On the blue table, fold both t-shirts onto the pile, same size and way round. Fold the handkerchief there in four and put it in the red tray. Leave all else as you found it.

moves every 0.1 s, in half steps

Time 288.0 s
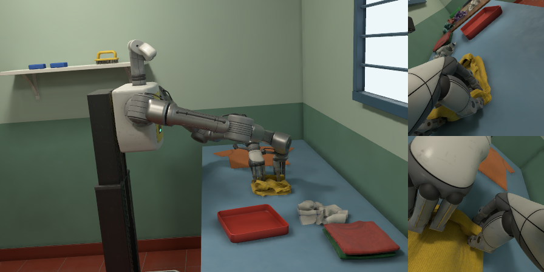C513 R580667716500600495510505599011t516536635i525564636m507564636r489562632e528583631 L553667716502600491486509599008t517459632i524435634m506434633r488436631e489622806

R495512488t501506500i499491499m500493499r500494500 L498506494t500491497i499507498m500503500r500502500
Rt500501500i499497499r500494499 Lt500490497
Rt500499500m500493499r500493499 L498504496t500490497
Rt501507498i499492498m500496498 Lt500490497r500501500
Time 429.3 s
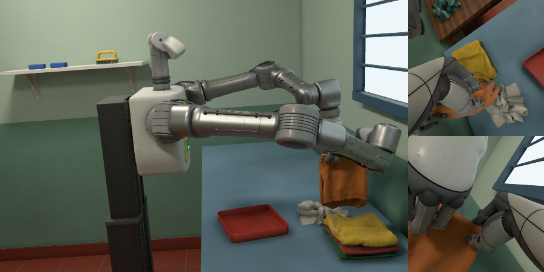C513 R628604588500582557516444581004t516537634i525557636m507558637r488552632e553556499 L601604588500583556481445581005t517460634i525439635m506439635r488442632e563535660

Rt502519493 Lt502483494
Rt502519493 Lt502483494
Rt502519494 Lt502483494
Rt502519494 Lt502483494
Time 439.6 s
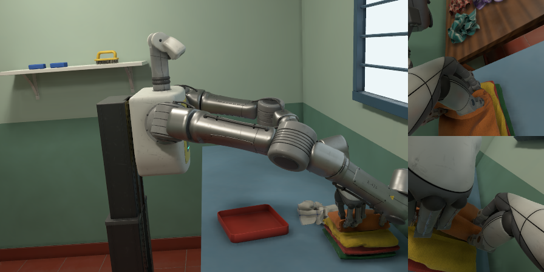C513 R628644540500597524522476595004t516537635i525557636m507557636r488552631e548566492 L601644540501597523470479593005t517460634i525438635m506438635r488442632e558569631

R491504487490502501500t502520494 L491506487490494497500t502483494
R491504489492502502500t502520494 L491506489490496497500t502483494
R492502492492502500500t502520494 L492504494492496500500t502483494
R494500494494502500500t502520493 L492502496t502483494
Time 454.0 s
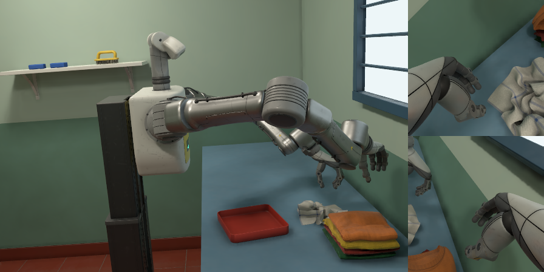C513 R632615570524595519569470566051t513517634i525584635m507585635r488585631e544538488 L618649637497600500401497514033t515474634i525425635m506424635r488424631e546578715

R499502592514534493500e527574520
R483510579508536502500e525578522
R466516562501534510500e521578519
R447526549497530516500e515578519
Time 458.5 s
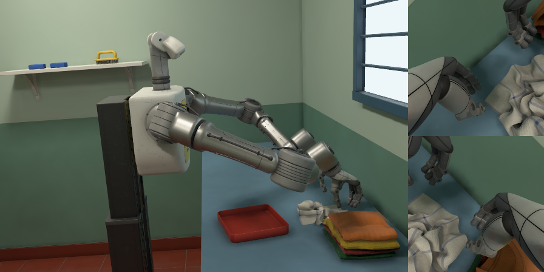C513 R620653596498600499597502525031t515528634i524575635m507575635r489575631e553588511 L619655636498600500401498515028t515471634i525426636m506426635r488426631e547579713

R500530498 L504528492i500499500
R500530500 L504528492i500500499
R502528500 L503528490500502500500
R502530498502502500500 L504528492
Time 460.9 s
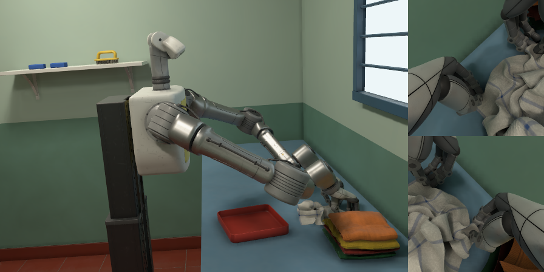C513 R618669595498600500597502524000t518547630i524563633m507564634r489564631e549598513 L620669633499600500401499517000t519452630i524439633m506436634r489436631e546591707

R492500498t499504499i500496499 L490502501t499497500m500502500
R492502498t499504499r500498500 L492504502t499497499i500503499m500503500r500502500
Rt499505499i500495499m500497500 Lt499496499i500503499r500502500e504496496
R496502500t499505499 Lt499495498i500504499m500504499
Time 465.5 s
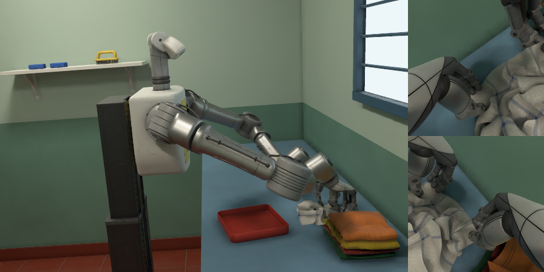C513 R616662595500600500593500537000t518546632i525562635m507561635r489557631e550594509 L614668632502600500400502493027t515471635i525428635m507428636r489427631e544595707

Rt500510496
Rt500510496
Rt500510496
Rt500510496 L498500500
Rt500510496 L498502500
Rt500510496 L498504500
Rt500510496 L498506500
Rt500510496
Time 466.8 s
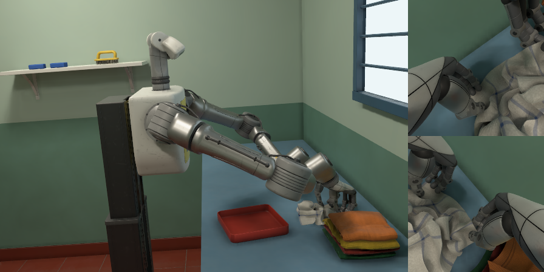C513 R616662595500600500593500537000t518546632i525562635m507561635r489557631e550594509 L614668632502600500400502493020t516467634i525430635m507430635r489433631e544596706

Rt500510496 L498504500t501485496i499508498m500505499r500502500
Rt500510496 Lt501488496i500507498r500502500
Rt500510496 Lt500491497i500506498m500504499r500502500
Rt500510496 L496504500t499495498i500504499m500503499r500503500
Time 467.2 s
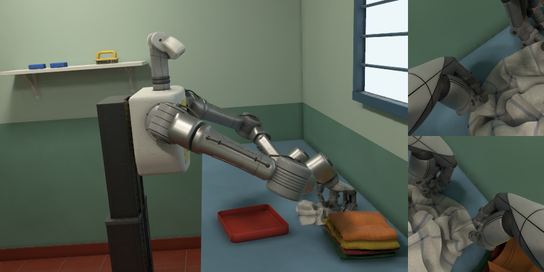C513 R616662595500600500593500537000t518546632i525562635m507561635r489557631e550594509 L614669632502600500400502493000t518453630i524437633m507435634r489435631e544596706

Rt500510496 L496504500t499496499
Rt500510496 L496504500t499496499
Rt500510496 L496506500t499496499i500504499r500501500
Rt500510496 Lt499498499m500501500r500501500
Rt500510496 Lt499500500i500502500
Rt500510496 L496508500t499501501m500500501r500501500
Rt500510496 Lt499496499i499504499m500501500
Rt500510496 Lt499494498i499504499m500502500
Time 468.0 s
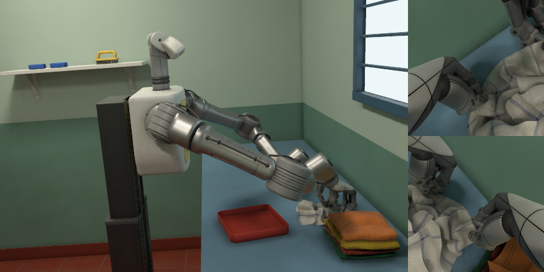C513 R616662595500600500593500537000t518546632i525562635m507561635r489557631e550594509 L614669632503600500400503493000t518453631i524438634m507438634r489439631e544596706

Rt500510496 L496508500t500494498i499505499r500501500
Rt500510496 Lt500494498
Rt500510496 Lt500494498r500501500
Rt500510496 Lt500493498i500506499m500502500r500501500
Rt500510496 Lt500493497
Rt500510496 L496506500t500492497r500501500
Rt500510496 Lt500492497i499506498m499502499r500502500
Rt500510496 L496508500502500502500t500492497
Rt500510496 Lt500492497i499506498
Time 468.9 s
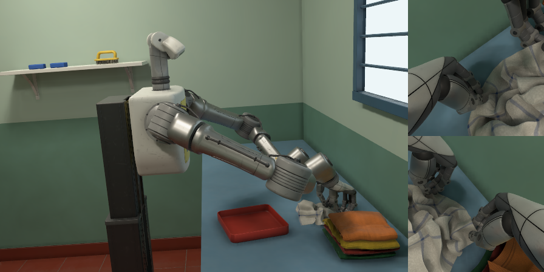C513 R616662596500600500593500537000t518546632i525562635m507561635r489557631e550594509 L615669632503600500400503493000t518453631i524439634m506441633r489442631e544596706

Rt500510496 Lt500492497m500501500
Rt500510496 L494508500500500502500t500492497
Rt500510496 Lt500492497
Rt500510496 Lt500492497
Rt500510496 L496508500t500492497
Rt500510496 Lt500492497
R498498500t500510496 L496506500t500492497
R498496500t500510496 L496502500502502502500t500491497i499507498
R498494500500502500500t500510496 L496496502t500491497
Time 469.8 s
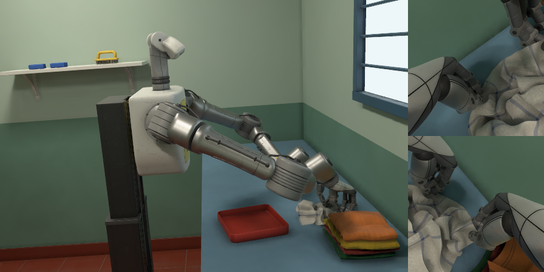C513 R616661596500600500593500537000t518546632i525562635m507561635r489557631e550594509 L614668632502600500400502494000t518452632i525439635m506441634r489442631e544596706

R498492502t500510496 L498490504500504504500t500491497m500502500
R496490502500504498500t500510496 L498482506500504504500t500491496i499508497r500501500
R496486502500506498500t500510496 L498474506500506502500t500491496
R496486502500506500500t500510496 L498472506500506502500t500490496m500503499
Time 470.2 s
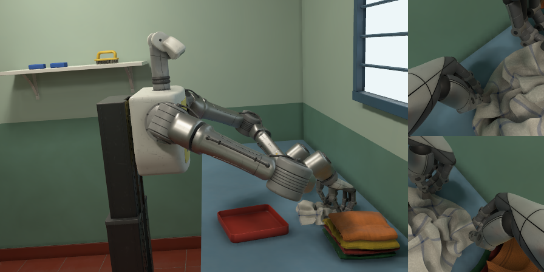C513 R616659596500600500594500534000t518546632i525562635m507561635r489557631e550594509 L614665633500600500400500497000t518452632i525439635m506441634r489443631e545593708

R496486502500506500500t500510496 L500474508500506502500t500491497r500501500
R496488502500508500500t500510496 L500476508500506500500t500491497i498508497
R496488504500508500500t500510496 L499474510t500490496
R496488504500508500500t500510496 L499474510500504500500t500490496i498509497
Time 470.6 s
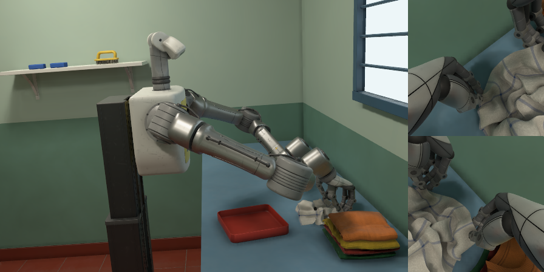C513 R615657596500600500596500529000t518546632i525562635m507561635r489557631e550593510 L614660635500600500400500501000t518452632i525439635m506441634r489444631e544590711

R496488502500508500500t500510496 L498478508500504500500t500490496
R496490502500506500500t500510496 L498484508500504500500t500490496
R496492502t500510496 L498488506t500490496r500501500e504484504
R498494502500502500500t500510496 L500492504500502500500t500490496e506488498
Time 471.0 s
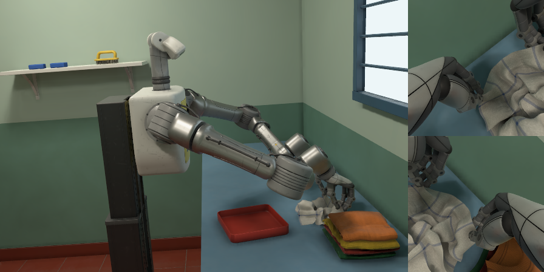C513 R615655597500600500597500525000t518546632i525562635m507561635r489557631e551593510 L614657637500600500400500503000t518452632i525439635m506442634r489444631e544587713

Rt500510496 Lt500490496
Rt500510496 L498496500t500490496
Rt500510496 Lt500490496
Rt500510496 Lt500490496
Rt500510496 Lt500490496
R496498498t500510496 Lt500490496
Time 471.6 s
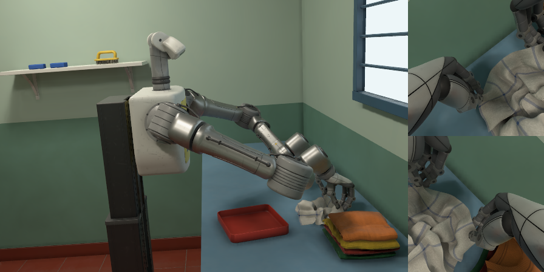C513 R615655597500600500597500525000t518546632i525562635m507561635r489557631e551593511 L614657637500600500400500504000t518452632i525439635m506442634r489444631e544586714

R494492498500502500500t500510496 L496490502t500490496
R492484498t500510496 L494480506500502500500t500490496
R490472497500504500500t500510496e506482498 L491468510500504500500t500490496
R488462497500508500500t500510496 L489460511500506500500t500490496
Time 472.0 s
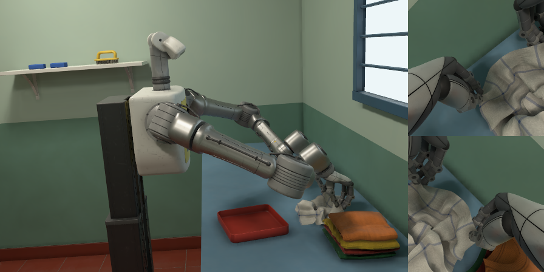C513 R614652597500600500597500523000t518546632i525562635m507561635r489557631e551592510 L614653638500600500400500505000t518452632i525439635m506442634r489445631e544583716

R486452495500510500500t500510496 L489450513500506500500t500490496
R486448493500510500500t500510496 L491446513500506500500t500490496
R490446493498508500500t500510496 L493442510500506500500t500490496
R494444494498506500500t500510496 L496440504t500490496
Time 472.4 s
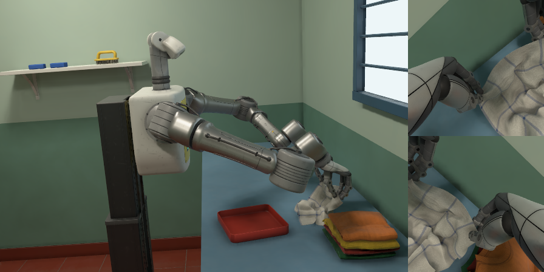C513 R612642595500600500599500516000t518546632i525562635m507561635r489557631e552587508 L612642641500600500400500510000t518452632i525439635m506442634r489445631e542576720

R498440494500504500500t500510496e510464497 L498440502502502500500t500490496e508458506
R498440492t500510496e510462495 L498440500t500490496e508458502
R500438492t500510496e510462495 L500438498t500490496e504460500
R500438494t500510496e508464496 L500438498t500490496e506464498
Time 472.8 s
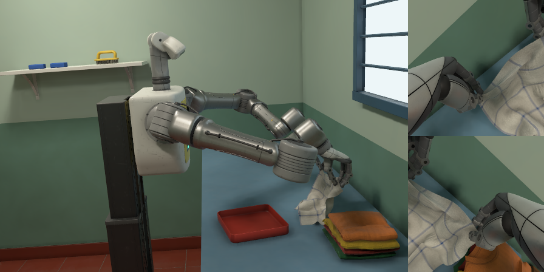C513 R612630594500600500599500514000t518546632i525562635m507561635r489557631e554580506 L612630641500600501401500511000t518452632i525439635m506442634r489445631e543568722

R502438494t500510496e508464498 L502438498t500490496e506464498
R502440494t500510496e508466498 L502440498t500490496e504466496
R502440494t500510496e506466500 L504440496t500490496e508466498
R504442494t500510496e506466500 L506440496t500490496e506466494
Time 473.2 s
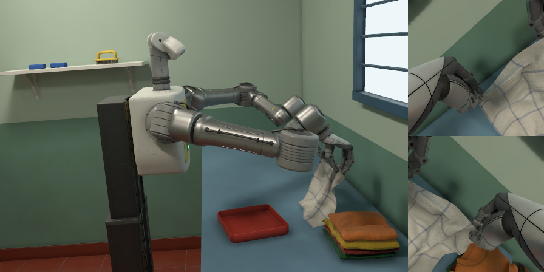C513 R613617593500600500599500514000t518546632i525562635m507561635r489557631e555572505 L613617641500600501401500510000t518452632i525439635m506442634r489445631e544560722

R510442495t500510496e508466504 L512442497t500490496e506468492
R516444495t500510496e508466506 L516444497t500490496e507468488
R522444495t500510496 L522444497t500490496
R526444496t500510496 L526446496t500490496
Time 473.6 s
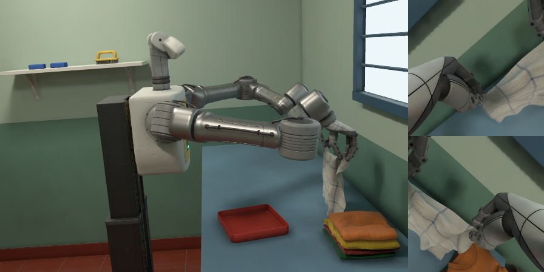C513 R617605592500600500599500514000t518546632i525562635m507561635r489557631e556564506 L617605640500600501401500510000t518452632i525439635m506442634r489445631e545553721

R524452495t500510496 L524452495t500490496
R522458497t500510496 L522458495t500490496
R518468497t500510496 L518466495t500490496
R512478499t500510496 L512476497t500490496
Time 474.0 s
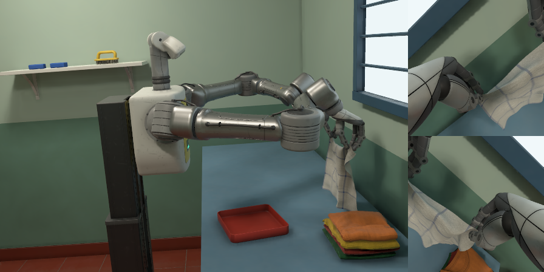C513 R622597592500600500599500514000t518546632i525562635m507561635r489557631e557559508 L622597640500600501401500510000t518452632i525439635m506442634r489445631e547548718

R504488500t500510496 L504488498t500490496
Rt500510496 Lt500490496
Rt500510496 Lt500490496
Rt500510496 Lt500490496
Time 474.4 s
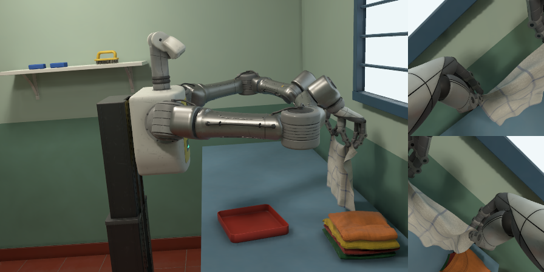C513 R623596592500600500599500514000t518546632i525562635m507561635r489557631e558559508 L623595640500600501401500510000t518452632i525439635m506442634r489445631e547548717

R498498498t500510496 Lt500490496
Rt500510496 Lt500490496
Rt500510496 Lt500490496
Rt500510496 Lt500490496
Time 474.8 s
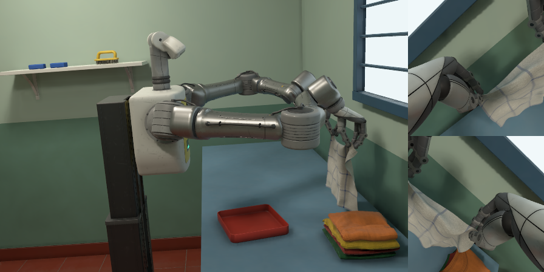C513 R623596592500600500599500514000t518546632i525562635m507561635r489557631e558559508 L623596640500600501401500510000t518452632i525439635m506442634r489445631e547548717

Rt500510496 Lt500490496
Rt500510496 Lt500490496
Rt500510496 Lt500490496
Rt500510496 Lt500490496
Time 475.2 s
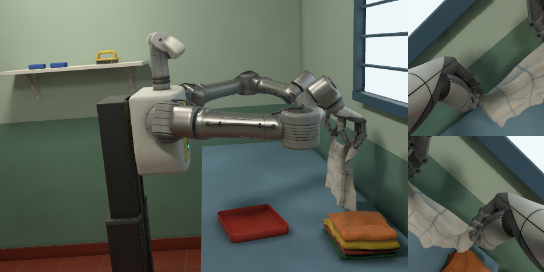C513 R623596592500600500599500514000t518546632i525562635m507561635r489557631e558559508 L623596640500600501401500510000t518452632i525439635m506442634r489445631e547548717

Rt500510496 Lt500490496
Rt500510496 Lt500490496
Rt500510496 Lt500490496
Rt500510496 Lt500490496
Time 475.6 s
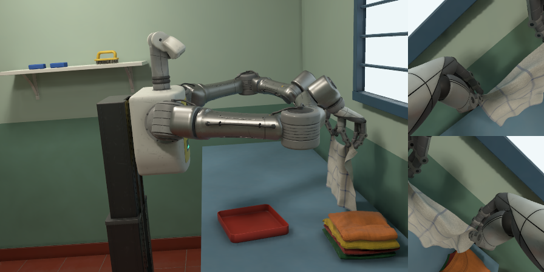C513 R623596592500600500599500514000t518546632i525562635m507561635r489557631e558559508 L623596640500600501401500510000t518452632i525439635m506442634r489445631e547548717

Rt500510496 Lt500490496
Rt500510496 Lt500490496
Rt500510496 Lt500490496
Rt500510496 Lt500490496
